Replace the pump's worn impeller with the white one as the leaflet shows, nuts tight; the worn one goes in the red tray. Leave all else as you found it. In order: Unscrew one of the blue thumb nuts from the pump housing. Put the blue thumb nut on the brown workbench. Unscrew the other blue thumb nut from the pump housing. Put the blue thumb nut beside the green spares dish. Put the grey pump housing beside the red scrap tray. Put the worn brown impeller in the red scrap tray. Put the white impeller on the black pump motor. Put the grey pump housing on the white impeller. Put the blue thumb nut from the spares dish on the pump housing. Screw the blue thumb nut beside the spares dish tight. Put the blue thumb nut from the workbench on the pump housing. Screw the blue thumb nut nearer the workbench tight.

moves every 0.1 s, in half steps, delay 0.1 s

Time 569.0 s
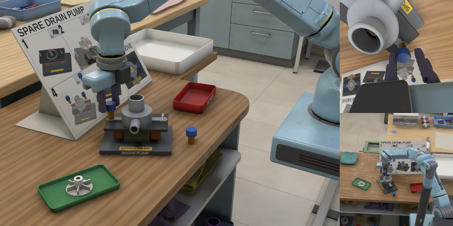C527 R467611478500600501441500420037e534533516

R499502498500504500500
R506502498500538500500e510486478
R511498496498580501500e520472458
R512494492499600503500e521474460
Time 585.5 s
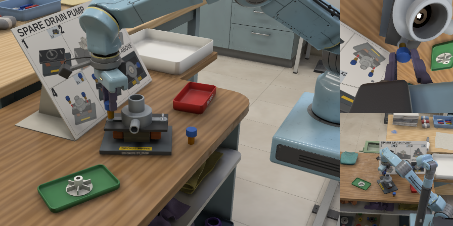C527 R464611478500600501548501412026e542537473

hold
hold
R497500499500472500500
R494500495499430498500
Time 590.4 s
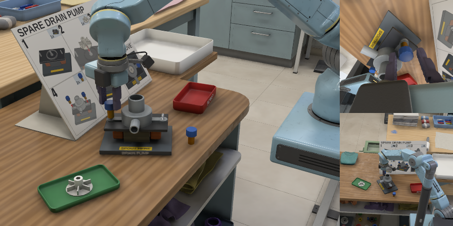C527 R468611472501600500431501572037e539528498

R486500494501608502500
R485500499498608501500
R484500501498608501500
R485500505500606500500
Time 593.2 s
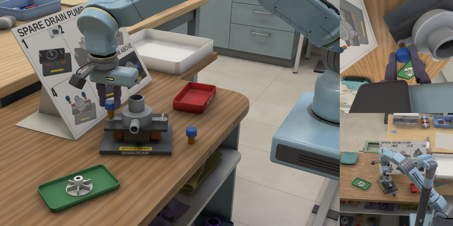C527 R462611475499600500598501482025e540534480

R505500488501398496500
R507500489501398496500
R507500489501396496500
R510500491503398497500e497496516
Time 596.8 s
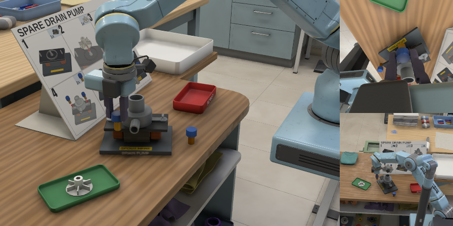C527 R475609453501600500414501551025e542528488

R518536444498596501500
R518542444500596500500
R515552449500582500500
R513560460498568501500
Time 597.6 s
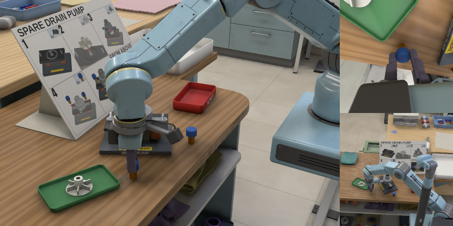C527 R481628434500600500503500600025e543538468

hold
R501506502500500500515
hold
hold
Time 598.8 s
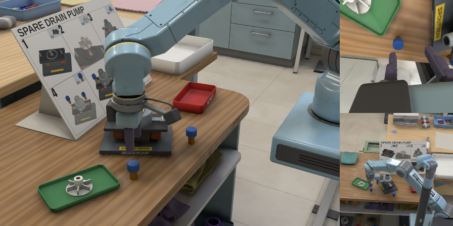C527 R480615438500600499521501598052e547532470

R489446583500588500500
R489456585500592500500
R489464585500592500500
R491474583500588500500
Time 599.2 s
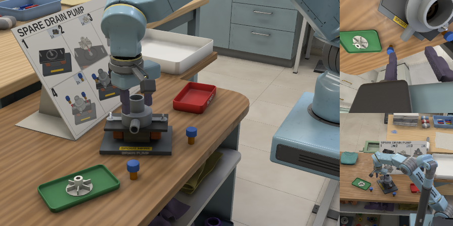C527 R478603456500600499578501563052e551524476

R489482579500584500500
R491490566500572500500
R492498549500554500500
R496504528500530500500
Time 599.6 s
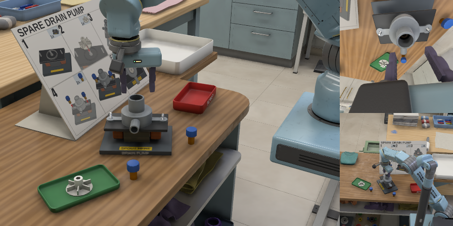C527 R476600472500600500600500508052e552521479

R498504513500514500500
hold
hold
R500516500
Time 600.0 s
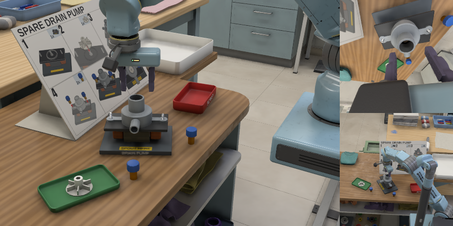C527 R475600474500600500600500498052e552521479

R502532499e496512487
R502542499e493516485
R502542499e491514492
R503532501
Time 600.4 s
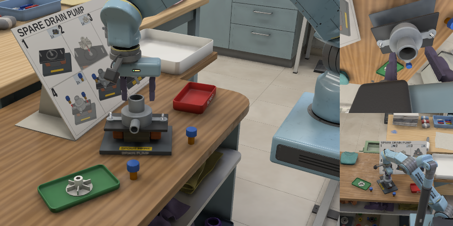C527 R476607474500600500600500499052e551523477

R506520500
R506510498
hold
R502502499500500500460
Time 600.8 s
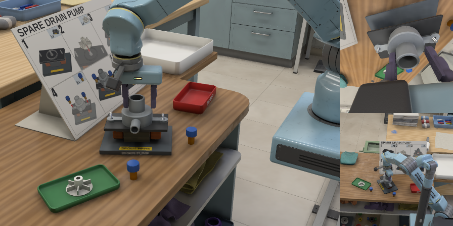C527 R476611474500600500600500499052e550525477

R502500499500500500460
R502500499500500500460
R502500499500500500460
R500500500500500500490
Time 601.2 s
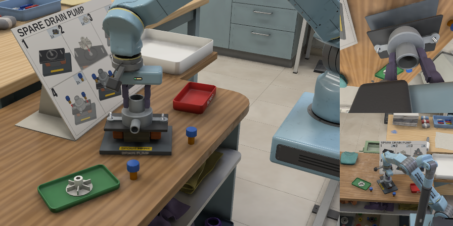C527 R476611474500600500600500499037e550525477

R500500500500500500490
R500500500500500500490
hold
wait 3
R500482500
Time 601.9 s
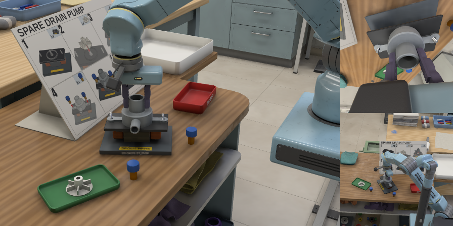C527 R476611474500600500600500499037e550525477

R501464502
R501452504500496500500
R504456513502488499500
R512476538502468499500
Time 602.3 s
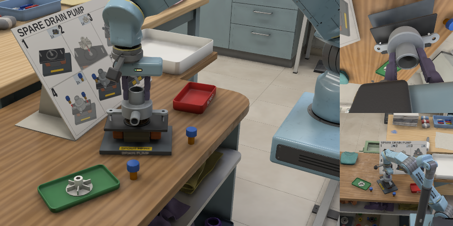C527 R476604475499600500600501500037e552522478

R521500565500446500500
R528524590499428498500
R534542602499416498500
R534556600499416498500
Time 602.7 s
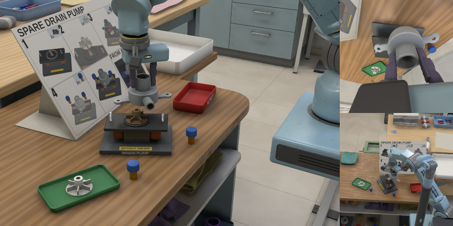C527 R481604488499600500593501538037e554516488

R531566593501422497500
R522572571502440499500
R514570546500462500500
R509552522500482500500
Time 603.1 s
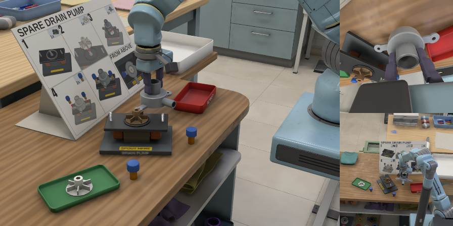C527 R487618508500600500558500581037e550516503

R504532507
R502514499
R499504498500500500500
hold
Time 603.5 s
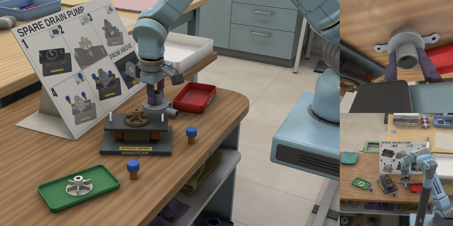C527 R488626511499600499551501586037e547519505

hold
R500502500502500499515
hold
hold
hold
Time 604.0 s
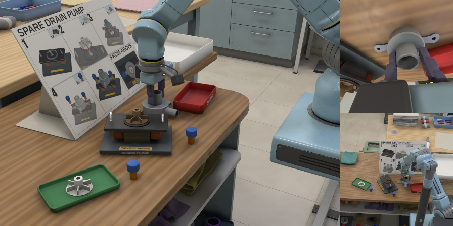C527 R488626511500600500551500586047e547519505

R500500500
hold
R499492498
R497478497
R496460493500502500500
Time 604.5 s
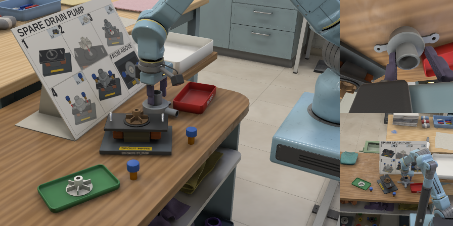C527 R488626511500600500551500586052e547518505

R495442491500506500500
R491438471500524500500
R484448442500550500500
R475462414500570500500
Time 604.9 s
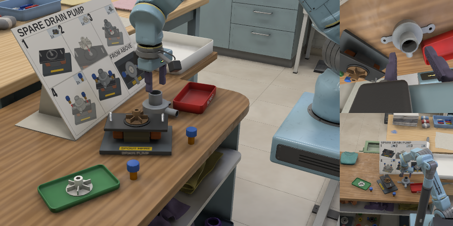C527 R487615507500600500558500581052e552514502

R472476400498584501500
R472488400499586503500
R475496407501580502500
R478500425500564500480
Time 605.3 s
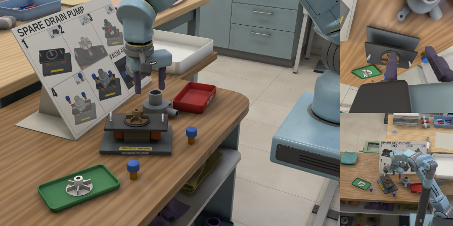C527 R481608487500600500594501535052e553517487

R486502450500544500500
R492502473501524502500
R496500489499508503500
R499500498498502501500
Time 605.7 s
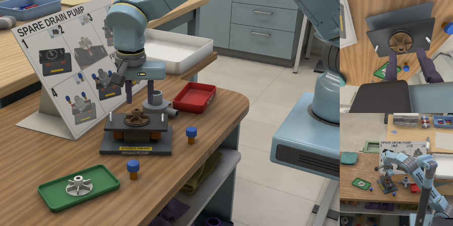C527 R478608475500600501600500499032e552522477

R501500502
hold
hold
hold
R500518500
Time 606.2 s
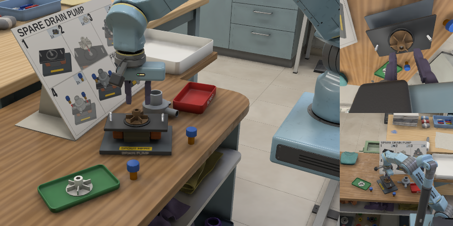C527 R478609474499600500600501498032e552522477

R500534500
R503534501
R506522500
R506512500
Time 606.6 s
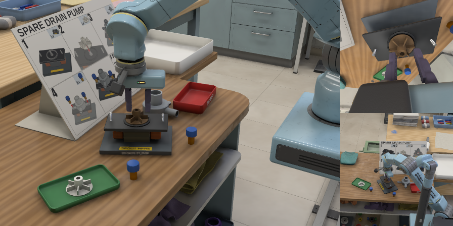C527 R478614474499600500600501499032e550524477

hold
hold
R502502499500500500468
hold
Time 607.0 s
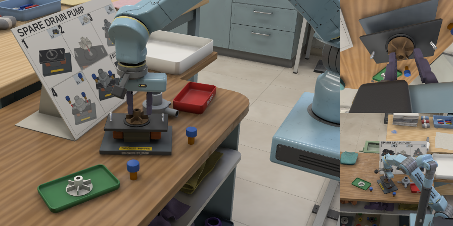C527 R479615474499600500600501499032e550524476

hold
hold
hold
hold
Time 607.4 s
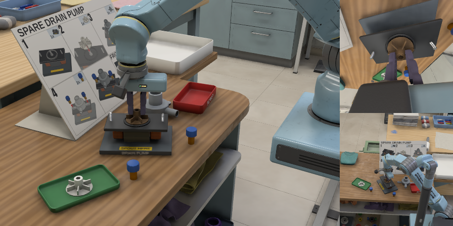C527 R479615474499600500600501499017e550524476

hold
hold
R500484500
R501466502
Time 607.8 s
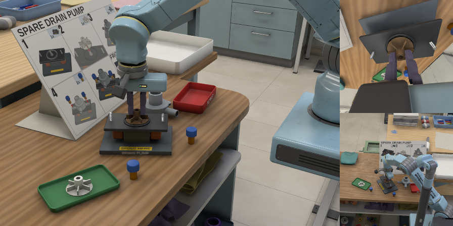C527 R479615474499600500600501499016e550524476

R507454510500496500500
R518458524500492500500
R535474552500484500500
R552494578501476497500
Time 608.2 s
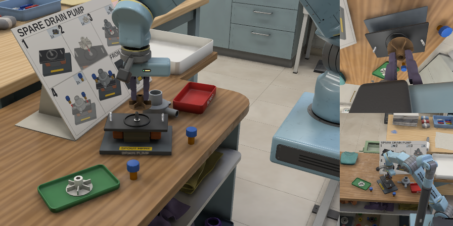C527 R482606478499600500600501503016e554520479

R562510590499470498500
R567518592500468500500
R567524594502470499500e521470548
R564526591501470497500e517478547
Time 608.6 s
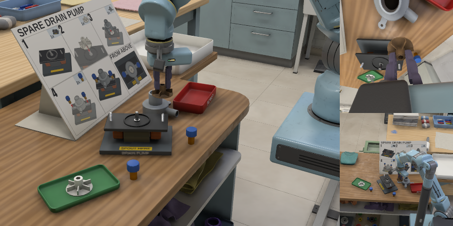C527 R495609498499600500597501526016e560510491

R565530593499470498500e512482553
R565532593500470500500e509484556
R561530586502472499500
R554530577501474497500
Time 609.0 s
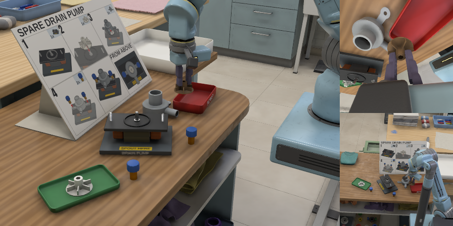C527 R509616519499600500588501547016e563506502

R540522559499482498500
R526514536500488500500
R514506517
hold
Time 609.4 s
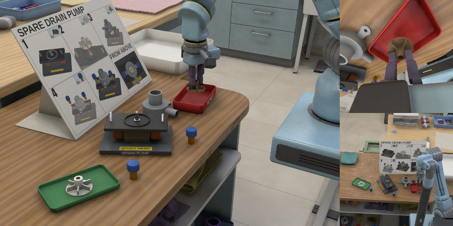C527 R517620530500600500581501558016e564505511

hold
hold
R500514500
R500528500
R498536501
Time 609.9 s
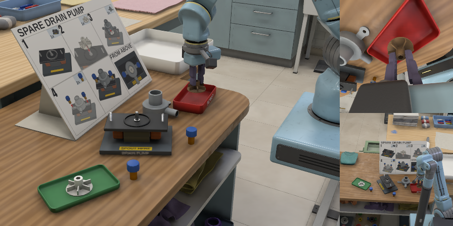C527 R517621530500600500581500558016e563505512

R500536500
R500530500
R500520500
hold
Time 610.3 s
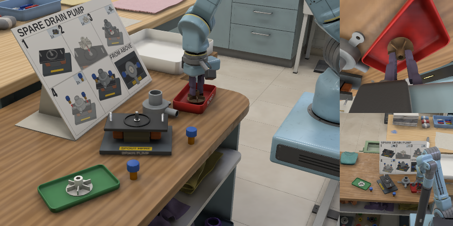C527 R517629530500600500581500558016e557509513

R502502499
hold
hold
R500500500500500500516
hold
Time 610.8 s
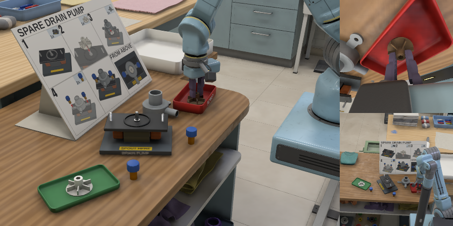C527 R517630530500600500581501558016e557510513

hold
hold
R499498498
R497482497
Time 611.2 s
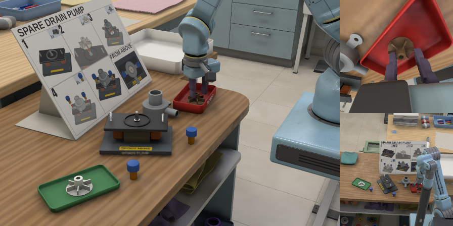C527 R517630530500600500581501558033e557510513

R491462492500498500500
R481442473501492502500
R469434447503484501500
R456444420505476503500
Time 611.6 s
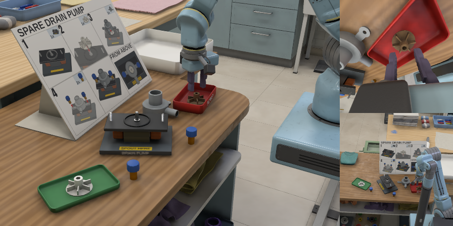C527 R515622527499600500580501560033e562506510

R444458402506470505500
R440474395504468505500
R438482390504468505500
R438490390504468505500
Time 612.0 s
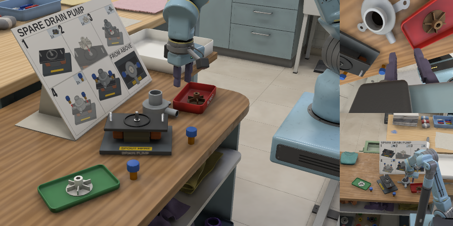C527 R504612507496600503565500576033e565505500

R437494388504466505500
R435498388502466506500
R438502390502468506500
R438506392502468508500
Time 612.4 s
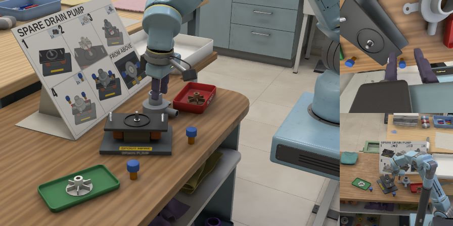C527 R490611482491600504544500590033e559511489

R438508390502468508500
R438510390500468506500
R438514390500466506500
R438518390501466508500
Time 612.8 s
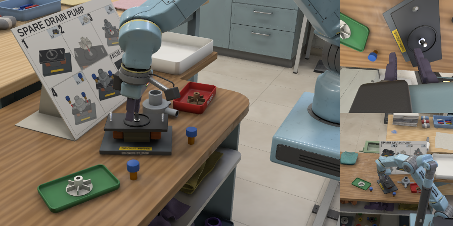C527 R476612458486599503520500598033e551522479

R439524387501468508500
R441530393500470506500
R448534407498472507500
R462536432497480505500
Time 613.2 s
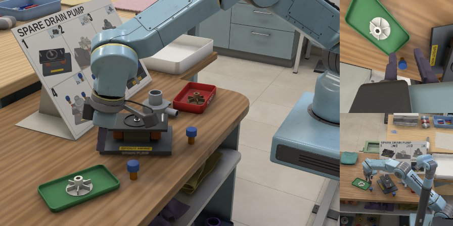C527 R463617434481598499496500600033e542540468

R477534461499488504500
R489518485
R497506497
R499500503
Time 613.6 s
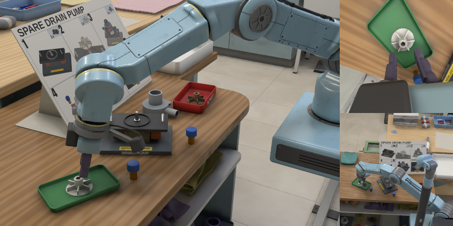C527 R458623423478598497485500599033e538552464

hold
R498500501
R490504501
R480512504
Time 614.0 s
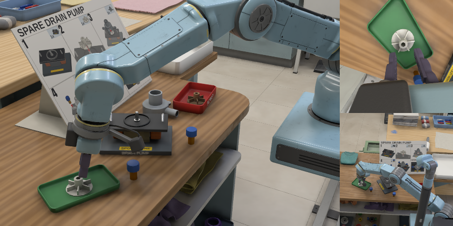C527 R458623423478598497486500599033e537552464

R482524504
R490530503
R497526503
R500516506
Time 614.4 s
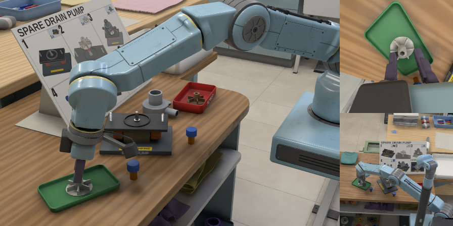C527 R455627424478598497486500599033e535558464

R499508504
hold
hold
R500500500500500500468
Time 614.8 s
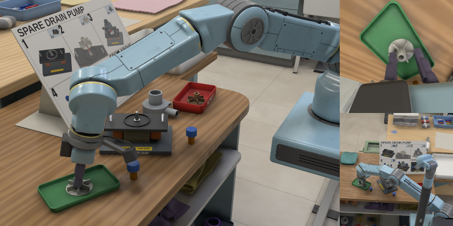C527 R454630425478598496486500599033e534559464

hold
hold
hold
hold
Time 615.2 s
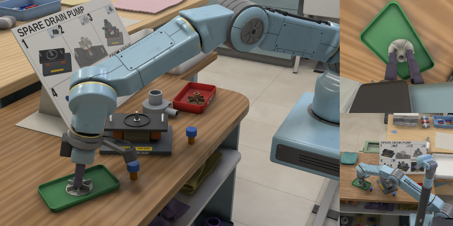C527 R454630425478598496486500599017e534559464

hold
hold
hold
R501484502
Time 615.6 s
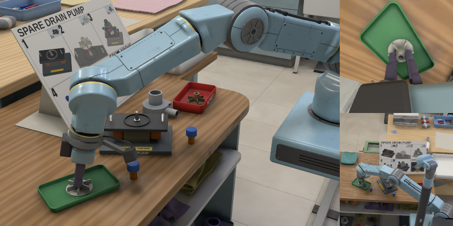C527 R454630425478598496486500599016e534559464

R504466505500504500500
R511450522500520500500
R520442544500542500500
R532444569500566500500
